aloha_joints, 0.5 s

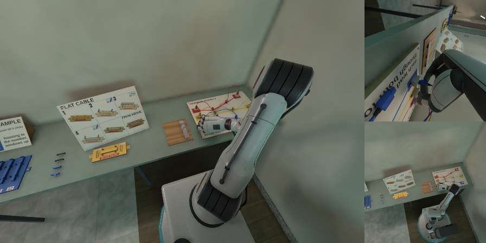R joints 49 34 127 -80 -79 -30, 526 -171 850, 87 2 -50, -6 100 -7, 2, tips 26 50 154, 26 81 156, 9 64 89, -14 62 80, -31 60 72. Torso joints 518. Base. Camera 12 134 1580, 59 -18 -78, -29 -96 0
[0.863, 0.589, 2.209, -1.389, -1.370, -0.529, 0.01, 0.026, 0.050, 0.154, 0.026, 0.081, 0.156, 0.009, 0.064, 0.089, -0.014, 0.062, 0.080, -0.031, 0.060, 0.072, 0.518, 0.000, 0.000, 0.000]

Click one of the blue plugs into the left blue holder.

[0.891, 0.668, 2.151, -1.371, -1.473, -0.449, 0.00, 0.030, 0.074, 0.141, 0.031, 0.057, 0.141, 0.009, 0.064, 0.089, -0.014, 0.062, 0.079, -0.030, 0.060, 0.072, 0.518, 0.000, 0.000, 0.000]
